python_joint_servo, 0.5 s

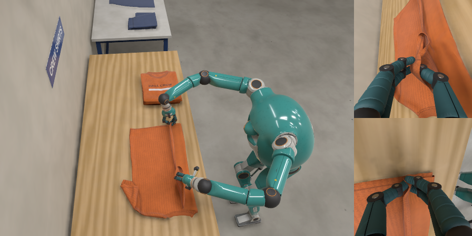R joints 105 53 -90 58 -73 90 25, 587 -274 830, -24 -2 -97, -97 0 24, 0, tips 0 -17 142, 12 -8 143, -12 -3 145. L joints 83 81 -62 90 -52 43 164, 625 233 941, 41 -67 -62, -73 17 -66, 0, tips 0 6 146, 12 -4 147, -12 -5 148. Torso joints 411. Base. Camera 821 1155 2375, -13 -68 -72, -99 15 3
right.servo_j([1.836, 0.931, -1.564, 1.012, -1.279, 1.564, 0.445])
right.gripper.move(0.000)
right.move_thumb(0.000, -0.017, 0.142)
right.move_index(0.012, -0.008, 0.143)
right.move_middle(-0.012, -0.003, 0.145)
left.servo_j([1.453, 1.419, -1.077, 1.564, -0.908, 0.745, 2.863])
left.gripper.move(0.000)
left.move_thumb(0.000, 0.006, 0.146)
left.move_index(0.012, -0.004, 0.147)
left.move_middle(-0.012, -0.005, 0.148)
torso.move(0.411)
base.move(0.000, 0.000, 0.000)

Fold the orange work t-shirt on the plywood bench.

right.servo_j([1.835, 0.929, -1.564, 1.010, -1.280, 1.564, 0.444])
right.move_thumb(0.000, 0.002, 0.133)
right.move_index(0.012, -0.021, 0.134)
right.move_middle(-0.012, -0.021, 0.133)
left.servo_j([1.441, 1.226, -1.083, 1.282, -0.887, 0.802, 2.736])
left.move_thumb(0.000, -0.025, 0.126)
left.move_index(0.012, 0.020, 0.134)
left.move_middle(-0.012, 0.020, 0.133)
